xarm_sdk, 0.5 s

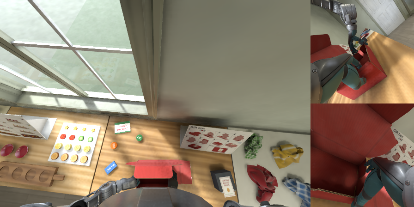R -27 -97 72, 3 1 -100, 97 -24 3, 96, tips 14 -9 123, 22 122 116, 2 104 125, -12 97 121. L -15 138 56, 22 -27 -94, -5 96 -29, 0, tips 16 -41 122, 23 -58 123, 6 -46 62, -10 -42 56. Base. Head 0 69. Camera 216 1 964, 36 0 -93, 0 -100 0
right.set_servo_cartesian([-26.6, -96.9, 72.1, 178.5, -1.2, 76.1])
right.set_gripper_position(850)
right.move_thumb(13.9, -9.4, 123.5)
right.move_index(22.3, 121.6, 116.4)
right.move_middle(2.4, 104.2, 125.2)
right.move_ring(-12.4, 97.2, 121.3)
left.set_servo_cartesian([-14.7, 138.2, 55.6, -163.0, 11.6, -173.6])
left.set_gripper_position(0)
left.move_thumb(15.8, -40.7, 122.1)
left.move_index(22.8, -58.0, 123.3)
left.move_middle(6.4, -45.6, 62.5)
left.move_ring(-9.9, -42.1, 56.3)
base.move(0.0, 0.0, 0.0)
head.move(0.0, 68.7)

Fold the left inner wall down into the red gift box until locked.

right.set_servo_cartesian([-27.5, -102.2, 59.6, 182.9, -0.3, 75.9])
right.set_gripper_position(813)
right.move_thumb(14.7, -8.4, 123.8)
right.move_index(20.6, 98.5, 125.6)
right.move_middle(3.5, 104.9, 125.2)
right.move_ring(-12.2, 97.2, 121.1)
left.set_servo_cartesian([-16.6, 135.1, 37.4, -163.2, 11.3, -173.2])
left.move_thumb(18.7, -66.6, 109.2)
left.move_index(20.3, -36.3, 112.1)
left.move_middle(6.4, -44.6, 63.5)
left.move_ring(-9.9, -41.7, 56.7)
base.move(0.1, -0.1, 0.0)
head.move(0.0, 68.6)
